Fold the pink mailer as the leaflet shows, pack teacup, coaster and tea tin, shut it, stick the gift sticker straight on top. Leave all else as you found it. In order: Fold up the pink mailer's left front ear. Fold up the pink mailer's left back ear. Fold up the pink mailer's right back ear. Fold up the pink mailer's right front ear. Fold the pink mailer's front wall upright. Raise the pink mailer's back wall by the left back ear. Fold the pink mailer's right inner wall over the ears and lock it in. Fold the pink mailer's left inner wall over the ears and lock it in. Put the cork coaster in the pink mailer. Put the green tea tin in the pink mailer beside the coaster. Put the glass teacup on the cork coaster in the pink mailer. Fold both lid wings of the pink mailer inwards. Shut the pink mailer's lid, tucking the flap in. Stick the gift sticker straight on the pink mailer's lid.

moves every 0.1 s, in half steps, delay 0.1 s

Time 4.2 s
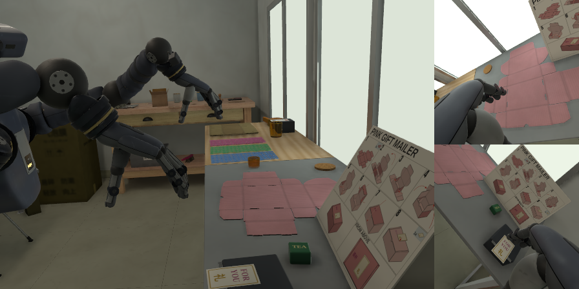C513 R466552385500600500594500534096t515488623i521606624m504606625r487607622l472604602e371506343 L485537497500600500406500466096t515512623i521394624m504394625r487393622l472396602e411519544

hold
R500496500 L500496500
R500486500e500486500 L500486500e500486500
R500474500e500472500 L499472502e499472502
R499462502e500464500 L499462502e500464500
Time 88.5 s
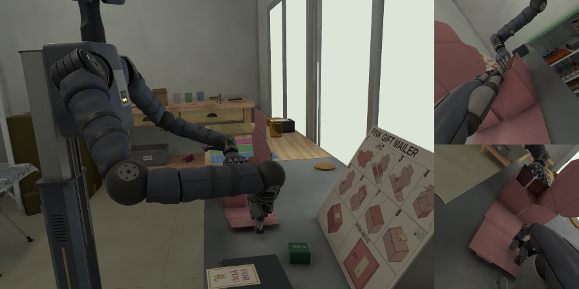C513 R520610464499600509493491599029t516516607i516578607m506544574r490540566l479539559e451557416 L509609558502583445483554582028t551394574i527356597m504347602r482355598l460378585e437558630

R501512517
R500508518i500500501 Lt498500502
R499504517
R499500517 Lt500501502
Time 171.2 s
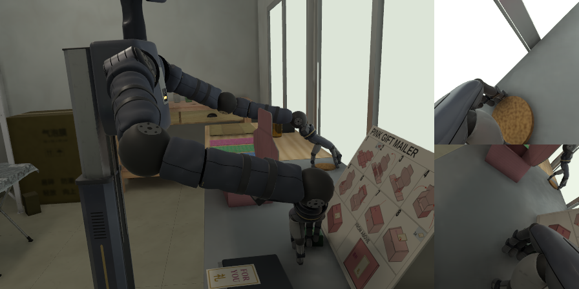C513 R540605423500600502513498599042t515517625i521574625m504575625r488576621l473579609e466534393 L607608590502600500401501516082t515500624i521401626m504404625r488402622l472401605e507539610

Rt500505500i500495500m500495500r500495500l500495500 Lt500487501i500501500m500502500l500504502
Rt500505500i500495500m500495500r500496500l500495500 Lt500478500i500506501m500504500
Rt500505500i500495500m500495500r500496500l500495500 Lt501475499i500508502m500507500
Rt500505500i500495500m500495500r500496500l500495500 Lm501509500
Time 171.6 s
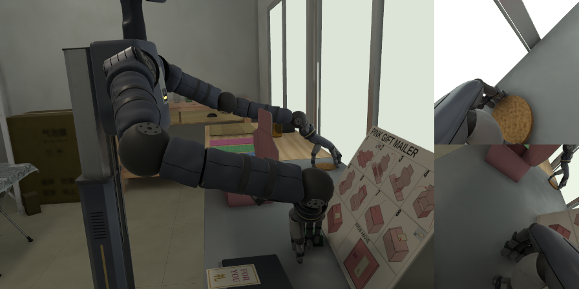C513 R540605423500600502513498599030t515523625i521568625m504568625r488570621l472572609e466534393 L607608590501600500401501516078t515496624i521402626m503403625r487405622l472404607e507539610

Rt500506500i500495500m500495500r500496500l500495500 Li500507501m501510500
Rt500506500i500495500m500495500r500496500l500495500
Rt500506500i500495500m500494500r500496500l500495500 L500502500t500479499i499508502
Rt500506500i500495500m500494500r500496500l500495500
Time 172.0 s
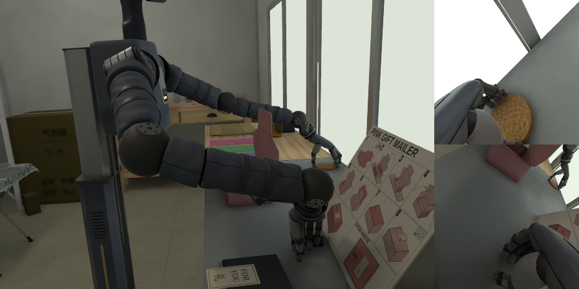C513 R540605423500600502513498599017t515530625i521561625m504562626r488565621l472566609e466534393 L607608590501600500401501516078t515495625i521402626m504403625r487405622l472405607e507539610

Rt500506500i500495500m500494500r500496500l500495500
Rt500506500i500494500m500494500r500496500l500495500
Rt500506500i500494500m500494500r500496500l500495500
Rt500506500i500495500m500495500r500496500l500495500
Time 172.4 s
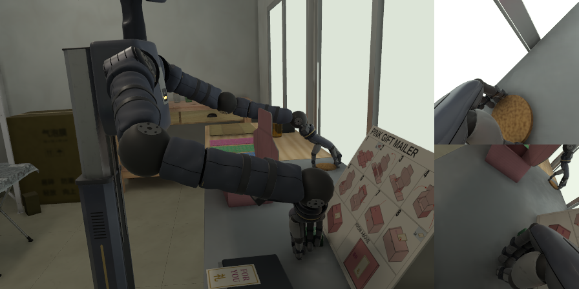C513 R540605423500600502513498599002t515537625i521555626m504554626r488560621l472560609e466534393 L607608590501600500401501516078t515495625i521401626m504403625r487405622l472405607e507539610

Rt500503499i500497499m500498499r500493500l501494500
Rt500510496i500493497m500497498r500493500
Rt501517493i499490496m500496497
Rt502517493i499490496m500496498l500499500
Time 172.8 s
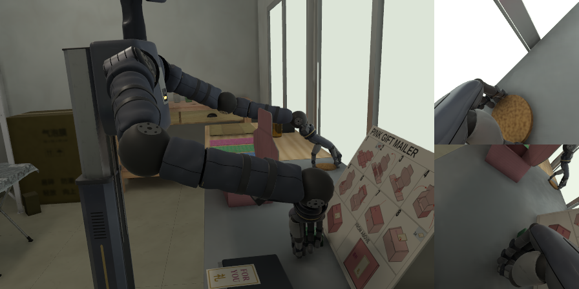C513 R540605423500600502513498599000t515542624i521551625m504550624r488552622l473553609e466534393 L607608590501600500401501516078t515495625i521401626m504403625r487405622l472405607e507539610

Rt501507498i499495498m500499500
R500498500t501502500i500497499m500500501 L500500500
R500488500t501499500i500499500m500502501r500501500l500502500 L500484500
R500478500t500497500i501502500m500504500r500504500l500504500 L499464502
R500474500t500491500i500507500m500507501r500508500l500507500 L499430502
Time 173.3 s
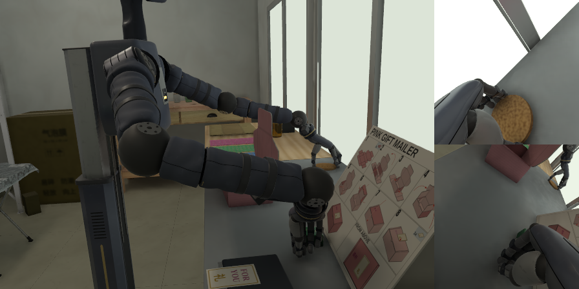C513 R540605423500600502513498599000t515542624i521552626m504550625r488551621l473553609e466534392 L607607590501600500401501516078t515495625i521401626m504403625r487405622l472405607e507539610

R500474500t500496500m500505500r500504500l500504500 L496408502e495462543
R500476503500500497500t500491500i500509500m500509500r500508500l500509500 L485408503498506499500
R502478504t500497501i500503500m500505500r500504500l500504500 L465428504500512500500
R505480507500500497500t500493500i500506499m500508500r500508500l500508500 L438454508500520500500
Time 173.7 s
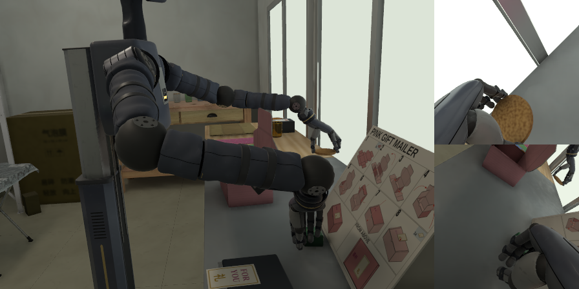C513 R540599423501600502513498599009t515535624i521560626m504558625r488558621l472560609e465531391 L605589591502600500402502518078t515495625i521401626m504403625r487405622l472405607e505532620

R508482509500500497500t501497500i500503500m500504500r500504500l500504500 L414476511499528502500
R507484514498500496500t501493500i500507500m500507500r500507500l500507500 L401492515499532502500
R508488515500500494500t500497500i500503500m500503500r500503500l500503500 L396496514499534502500
R508490515500500494500t500493500i500506500m500506500r500506500l500506500 L393498512499536502500e426482566
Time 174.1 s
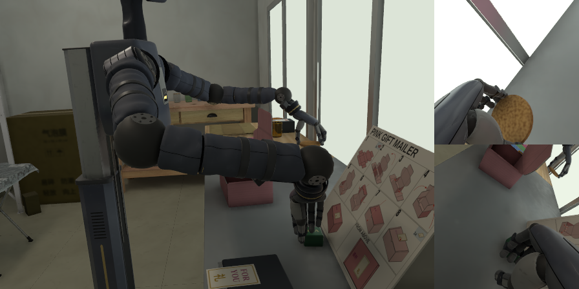C513 R542595425503600501513499599022t515529624i521565625m504566625r488566621l472568609e465530391 L588582593502600500407502537078t515495625i521401626m504403625r487405622l472405607e492531635

R511492517501498493500t500497500i500503500m500503500r500503500l500503500 L393498512499536502500
R513494519499498492500t500493500i500506500m500506500r500506500l500506500 L395500513499534502500
R513494519498500493500t500497500i500503500m500503500r500503500l500503500 L395500513499534502500
R512492520498500493500t500494500i500506500m500506500r500506500l500506500 L393498515499536502500
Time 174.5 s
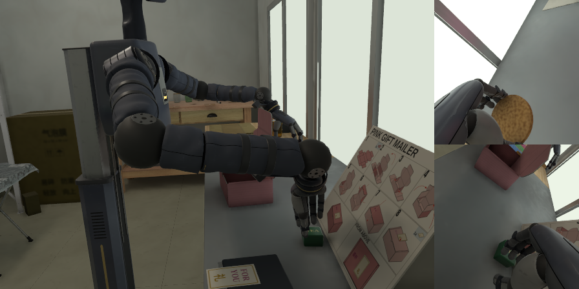C513 R545593429508600501512498599034t515523624i521571625m504571625r488572621l472574609e466530391 L564582595502600499420502560078t515495625i521401626m504403625r487405622l472405607e475527649

R512494520499500492500t500497500i500503500m500503500r500503500l500503500 L393498515499536502500
R513494519499500492500t500494500i500506500m500506500r500506500l500506500 L395498513499536502500
R513494519501500493500t500497500i500503500m501503500r500503500l500503500 L395498513499534502500
R513494519501500493500t500493500i500506500m501506500r500506500l501505500 L399500511499534502500
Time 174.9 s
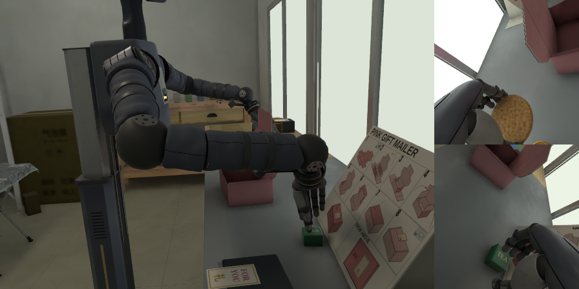C513 R548592434514599500512498599045t515517624i521577625m503577625r488578621l472580610e466531391 L541581598501600499439502579078t515495625i521401626m504403625r487405622l472405607e459519657

R513494519499500492500t500497500i500503500m500502500r500503500l500503500 L403500507500534500500
R513494519498498493500t500493500i500506500m500506500r500506500l501503500 L414500496500530500500
R513494519498498493500t500497500i500503500m500503500r500503500l500503500 L426500482499526502500
R514494520499500492500t500494500i500506500m500506500r500506500l501504500e507498501 L442500467499522502500
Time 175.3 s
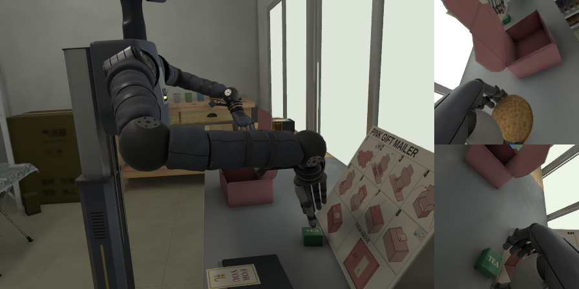C513 R551590438520598500511498599056t515511624i521583625m504582625r487583621l472585610e467532392 L519581599502600499460502592078t515495625i521401626m504403625r487405622l472405607e447509660

R513494519499500492500 L458502454499518502500
Rl500502499 L475502437499514502500
Rl499502499 L489502420500510500500
R500500500 L502502408500506500500e557554485
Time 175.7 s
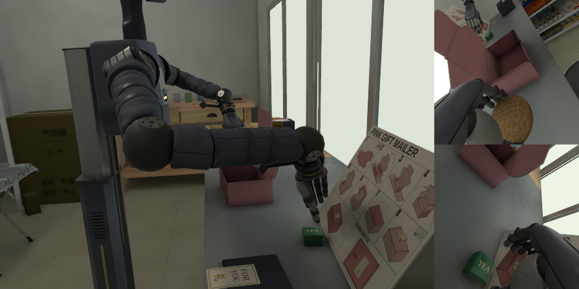C513 R553589441525597499511498599067t515506624i521588625m504588625r487589621l473589609e469532392 L509581588501600498474502596078t515495625i521401626m504403625r487405622l472405607e447510660

L510502398500504500500
L514502397
L514502394500502500500
L514502394
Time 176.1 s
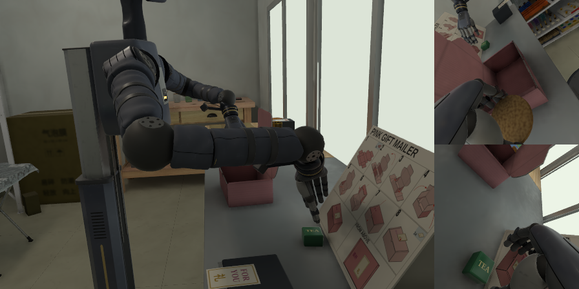C513 R553589441525597499511498599068t515505624i521588625m504588625r487589621l472591608e468532392 L511582566501600499477502597078t515495625i521401626m504403625r487405622l472405607e461524655

L514504397500502500500
L513512407500504500500
L510524422
L507550454
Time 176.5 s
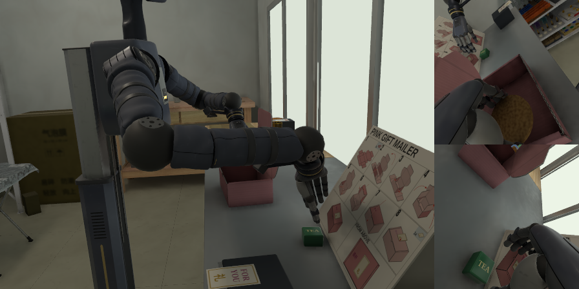C513 R553589441525597499511498599068t515505624i521588625m504588625r487589621l472591608e468532392 L514583544500600499480501598078t515495625i521401626m504403625r487405622l472405607e479538641

L504574483
L503584500
L503580503
L502560501
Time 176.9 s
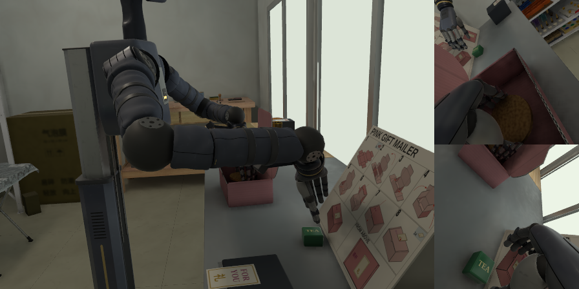C513 R553589441525597499511498599068t515505624i521588625m504588625r487589621l472591608e468532392 L516598538500600499480501598078t515495625i521401626m504403625r487405622l472405607e481547635

L500538500
L500518500
hold
hold
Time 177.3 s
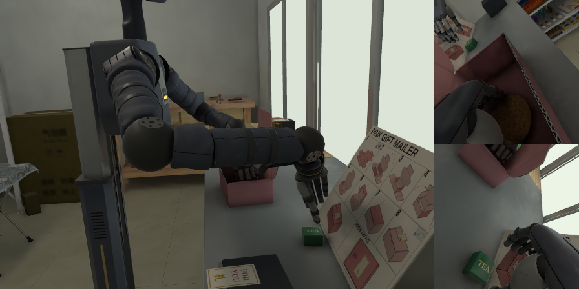C513 R553589441525597499511498599068t515505624i521588625m504588625r487589621l472591608e468532392 L516607538500600499480501598078t515495625i521401626m504403625r487405622l472405607e479550633

hold
R497534500500502500500r500499500 Lt500490500i500504501m501506500
R494564500499504502500t500502500i500497500m500498500r500497500l501498501 L499500502t500499500i499500500m500501500
R494566500t501506500 Lt500501500i500499500m500498500r500498500l500499499
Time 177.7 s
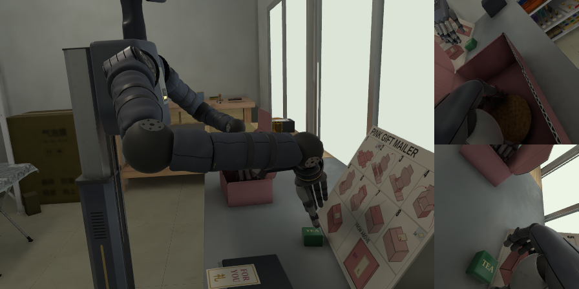C513 R553594441524597499512498599068t515505624i521588625m504588625r487589621l472591608e468533393 L516607538500600499480501598079t515495624i521401626m504402625r487405622l472405607e479550633

R500552500t500502500m500498500 Lm500499500r500499500
R500540500t500507500i500496500m500498500 Lt500501500i500499500m500498500r500497500l500497499
R499526502t500503500m500496500r500496500l500497500 L500490500t500502500m500497500r500496500l499495498
R500512500t500504500i500495500m500495500r500495500l500496500 L500454500t500512499i500497499m500495500r500495500l499493497e512478510
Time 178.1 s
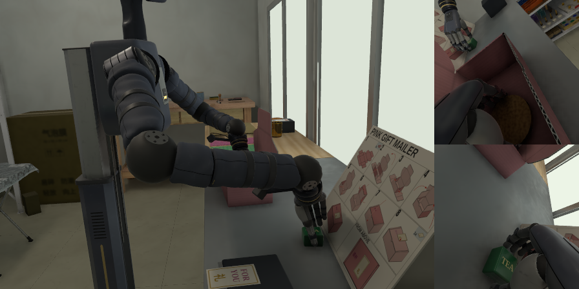C513 R552605441524597498512499599058t515511625i521584625m504585625r487586621l473589609e468539395 L516607538500600499480501598083t515498624i521400626m504400625r487403622l473405607e479550633

Rt500504500i500495500m500495500r500495500l500496500 L499414502t500511500i500496499m500498500
Ri500495500m500495500r500495500l500496500 L500402506t500507500i500496499m500501500
Rt500504500i500495500m500495500r500495500l500496500 L498410514t500500501m500503500
Rt500503500i500495500m500495500r500495500l500496500 L495440546i500501500
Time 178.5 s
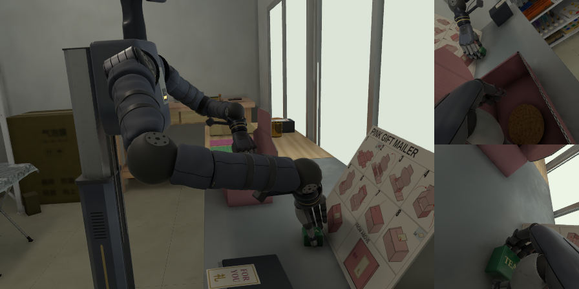C513 R552606441524597498512499599048t515516625i521578625m504579625r488579621l473582610e468539396 L516589539501600499480502598096t515509624i521396625m504398625r487399622l472399604e482544636

Rt500504500i500495500m500495500r500495500l500497500 L492470577499498502500t500498500i500505501m500502500r501501500l500501500
Rt500499500i499500500m500495500r500495500l500496500 L490486596499496502500t500496501i500504501m500502500
Rt500504499i500498499m500499499r500494500l500492500 L490492602500496500500t500498500i500503500l500501500
Rt501514498i500494499m500499499r500499500 L490492602500496500500t500497501i500502501
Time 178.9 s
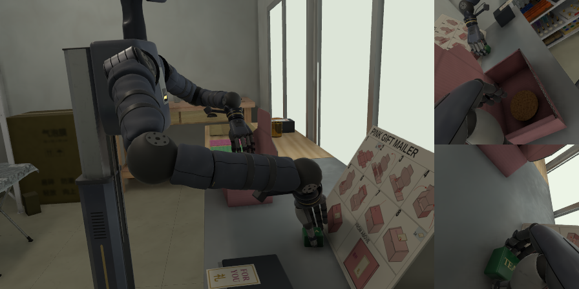C513 R552606441524597498512499599045t515515625i521575626m504574626r487574622l473577609e468539396 L514582556500600498478502598090t515505625i521400626m504401625r488400622l472401605e473533647

Rt501523496i500490498m500497499r500499500 L490494602t500500499i500502500r500502500l500501501
Rt501523495i500489498m500495499r500497499 L492494603500496500500t500497500m500502500
Rt500522495i499487498m500493499l500499500 L492494603t500500499
R499500502 L490494602502496501500t500498500m500502500
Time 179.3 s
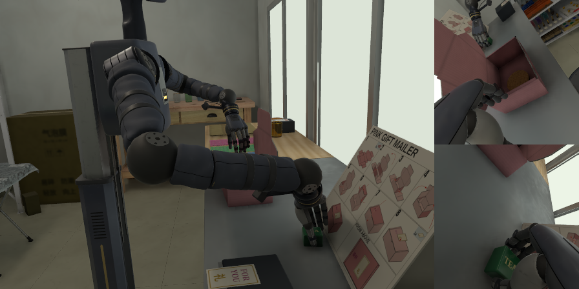C513 R552606441524597498512499599041t516518624i521575625m504575625r487574622l473572609e468539396 L512581579501600498475502597085t515503625i521403626m504402625r488401622l472401605e455518658

Rr501497499 L493496599502496501500t500492501i500503501m500504501r500502500l500501501
L499496591500494500500t500498500i501500500m500501500
L508498583500492500500t500501499i500502499m500501500r500503500l500502501
L520504569502488501500t500500499i500499500m500501500
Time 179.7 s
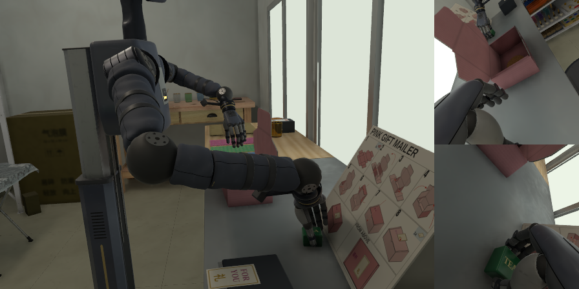C513 R552606441524597498512499599041t516518624i521574626m504574626r488574621l473571609e468539396 L511580600501600498471502596079t515499625i521404626m504405625r488403622l472404606e443505661

L533508554502484501500t500500499i500501500m500502500l500501501
L554512530500476500500t500497500i500502500m500501500r500502500
L571518505500470500500t500492501i500506500m500502500r500504500l500503501
L584524490500468500500t500499500i500503499m500503500
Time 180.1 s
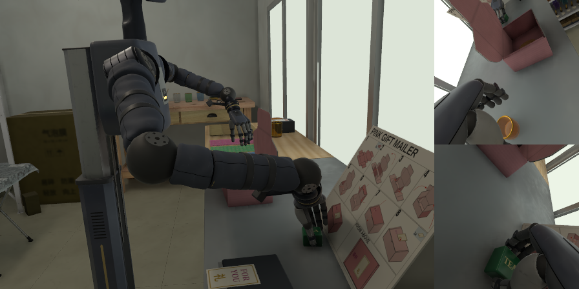C513 R552606441524597498512499599041t516518624i521574626m504574626r488574621l473571609e468539396 L520582610501600498457502590077t515498624i521406626m504406625r488406622l472405607e443504661

L585522486501468498500t500497500i500499500m500501500
L554512488501478498500t500503500i500501500m500502500l500501501
Rt499522495i500487497r500498500 Li500501500m500501500l500500501
L498500499
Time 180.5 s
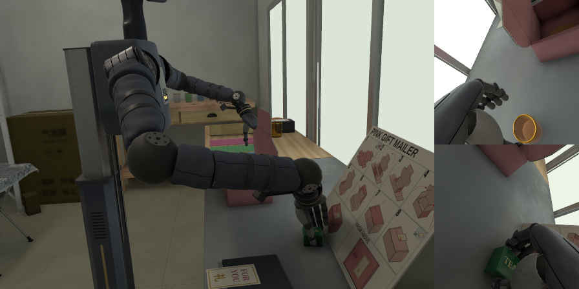C513 R553606441524597498512499599041t516518624i521574626m504574626r488574621l473571609e468539396 L534586608501600498440502580072t515496625i521408626m504409625r488409622l472407608e452515659

hold
R500500500
hold
R500490500
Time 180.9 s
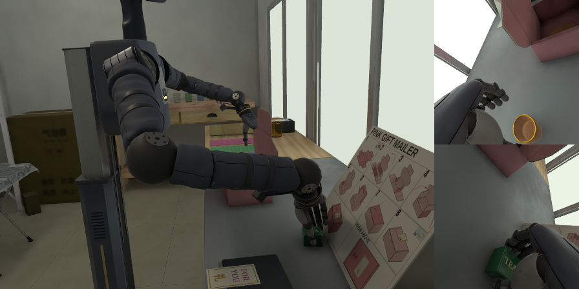C513 R552606441524597498512499599041t515518624i521574625m504575626r487575622l473571609e468539396 L534586608501600498440502580073t515497625i521409625m504409625r488409622l473409609e452515659

R497474500
R490450502
R481422504
R464416514503498500500
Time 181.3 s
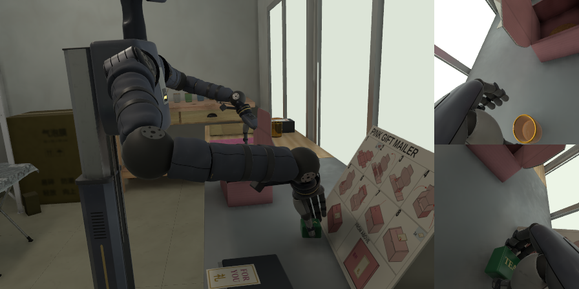C513 R551598442524597498512499599041t515518624i521574625m504575626r487575622l473571609e467536394 L534586607501600498440502580073t515497625i521409625m504409625r488409622l473409609e452515659

R447432529502494501500
R434454544500490500500
R427468556500488500500
R428478567502488501500
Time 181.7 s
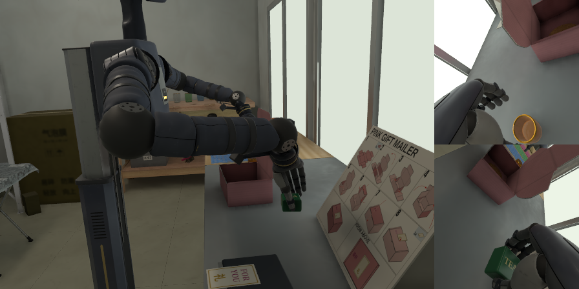C513 R538584449524597500507499600041t515518624i521574625m504575626r487575622l473571609e461525388 L534586607501600498440502580073t515497625i521409625m504409625r488409622l473409609e452515659

R438484576502490501500
R450488584500492500500
R462492591
R471496596502498501500e536554525
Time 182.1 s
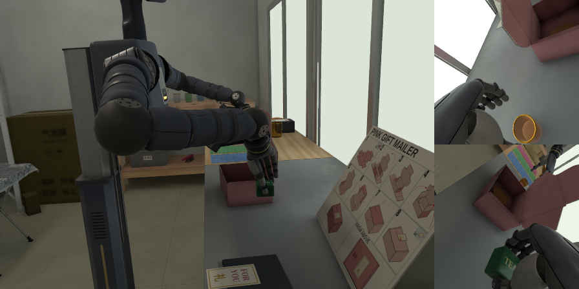C513 R525581467524597501500499600041t515518624i521574625m504575626r487575622l473571609e460523387 L534586607501600499440502580073t515497625i521409625m504409625r488409622l473409609e452515659

R477498601502498501500
R480500604
R482500605500498500500
R482500605
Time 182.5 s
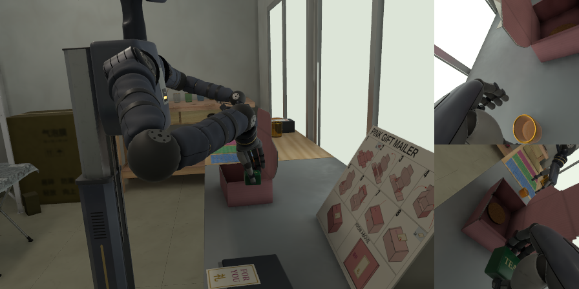C513 R520581489524597502499498600041t515518624i521574625m504575626r487575622l473571609e469538395 L534586607501600499440502580073t515497625i521409625m504409625r488409622l473409609e452515659

R482500605
R483504598
R485512589
R488534563
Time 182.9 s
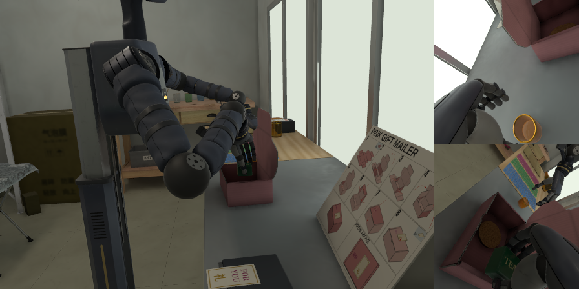C513 R516582512524597502498499600041t515518624i521574625m504575626r487575622l473571609e481554413 L534586608501600499440502580073t515497625i521409625m504409625r488409622l473409609e452515659

R493562530
R496580507
R500584500
R498572499t500521495r501496499
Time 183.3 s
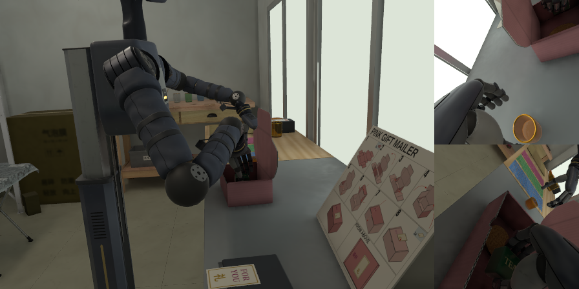C513 R515598518524597502498499600041t515518624i521574625m504575626r487575622l473571609e478562420 L534585607501600499440502580073t515497625i521409625m504409625r488409622l473409609e452515659

R500548500
R500526500
hold
R498502499
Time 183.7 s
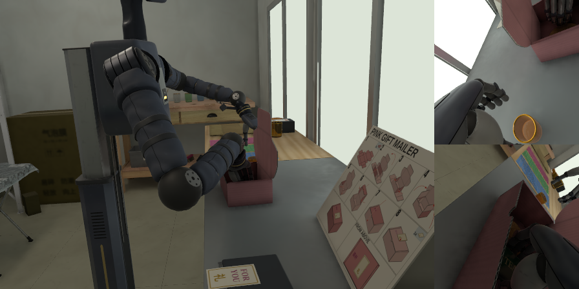C513 R514605518524597502498498600041t515518624i521574625m504574626r488574621l473571609e476564420 L534586608501600498440502580073t515497625i521409625m504409625r488409622l473409609e452515659

hold
hold
Rt500511498i500494499m500497499r500499500 L497532503t500498500i500502500m500501500e507504498
Rt501500500i500499500m500499500r500499500 L495564503t500493500i500504500m500502500r500501500l500499500
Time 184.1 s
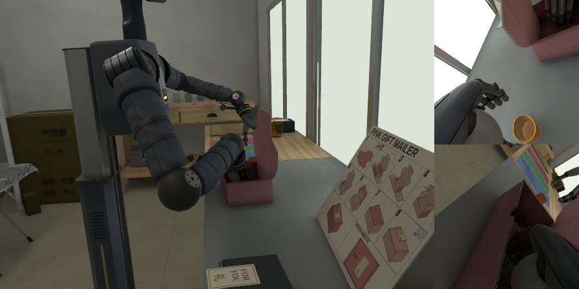C513 R514605518524597502498498600041t515518624i521574625m504574626r488574621l473571609e476564420 L534586608501600498440502580073t515497625i521409625m504409625r488409622l473409609e452515659

Rt500499500i500502500m500502500r500502500l500502500 L496570502t500499500i500501500m500501500
Ri500501500m500501500r500501500l500501500 L497562500t500494500i500504500m500503500
R500498500t500499500i500502500m500502500r500502500l500503500 L500544500t500502500i500499500m500501500
R500490500t500498500i500503500m500503500r500503500l500504500 L500524500t500498500i500504500m500504500r499503500l500506501
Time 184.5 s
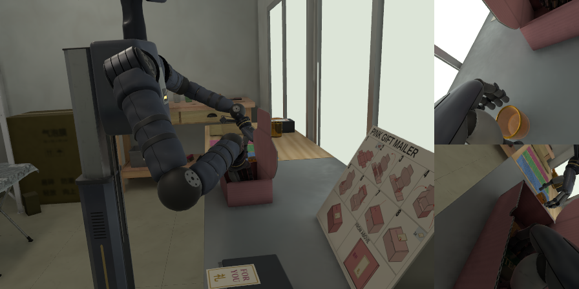C513 R514605518524597502498498600045t515515624i521576625m504576626r488576622l473572610e476564420 L533601608501600498441502580065t515492625i521413625m504412625r488409622l472408608e454520658

R500454500t500495500i500505500m500505500r500506500l500511500 L498510499t500497500i500505500m500505500r499504500l500507501
R501418498t500497500 Lt500497500m500505500r500504500l500506500
R502406491500498500500t500499500 Lt500497500i500505500m500505500r500505500l500504500
R504416477500496503500i500501500m500501500 Lt500497500i500505500m500505500r500504500l500504500
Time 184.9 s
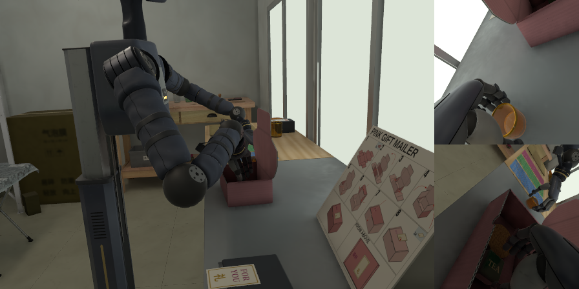C513 R515593518524597502498498600054t515512624i521580625m504581626r488581622l473583610e479562420 L533603608501600498440502580058t515490625i521418625m504417625r487414622l473416609e455521657

R508442447502494510500i500501500l500501500 Lt500497500i500505500m500505500r500505500l500505500
R513468417501490514500t500499500i500501500m500501500r500501500 Lt500496500i500505500m500505500r500505500l500505500
R516480401503490515500e470440427 Lt500496500i500505500m500505500r500505500l500505500
R517482396503490515500i500501500r500501500l500501500 Lt500496500i500505500m500505500r500505500l500505500
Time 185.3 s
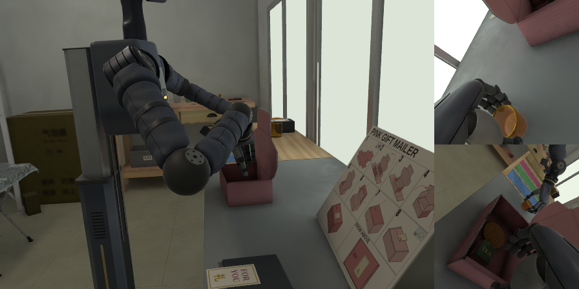C513 R517581504517598504492497600055t515512624i521581625m504582626r488582622l472584610e481551410 L533603608501600498440502580048t515487625i521424625m504423625r487420622l473422609e455521657

R514482399503488515500 Lt500500499i500501500m500501500r500507500l500505500
R516482401504488517500t500499500i500501500m500501500r500501500 L502500501t500494499i500502499m500501499r500507500
R516484401503488518500 Lt500487498i500504499m500502499
R513484407503490515500 Lt501484498i500507499m500503499
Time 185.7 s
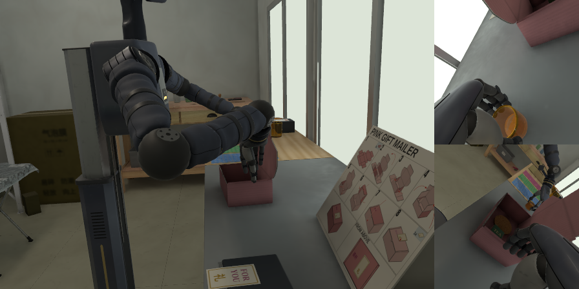C513 R520577482504600508485493599056t515511624i521582625m504582626r488583622l472585610e473538397 L533603608501600498440502580046t515486624i521425625m504424625r487428622l472428609e455521657

R508490444501494508500 Lt501486498m500504499
R501498483 Lt501486499i500510499m500507499r500502500l500502500
hold
R500500503
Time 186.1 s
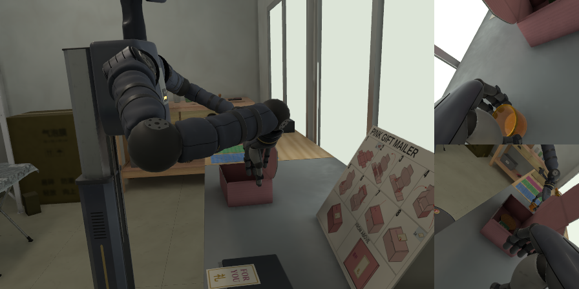C513 R521576471499600509481491598057t515511624i521582625m504583626r488583622l472585610e471533393 L533603608501600498440502580044t516484624i521426626m504424625r487430622l472429609e455521657

Lt500485498
hold
L498490499
L497474500
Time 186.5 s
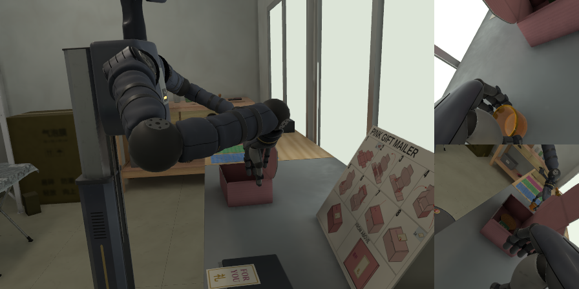C513 R521576472499600508481491598057t515511624i521582625m504583626r488583622l472585610e471533393 L533603608501600498440502580044t516485625i521426626m504425626r487431622l472430609e455521657

L493448499
L484422494500502500500
L467418483500508500500
L450434466500514500500
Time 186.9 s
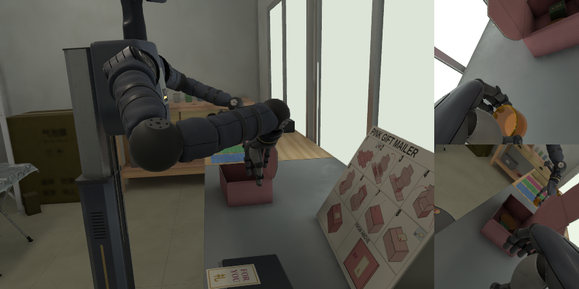C513 R521576472499600508481491598057t515511624i521582625m504583626r488583622l472585610e471533393 L530590607501600499442502581044t515485625i521426626m504425626r487431622l472430609e451515659

L438454450500522500500
L431468439499526502500
L434478429499526502500
L448484422499524502500
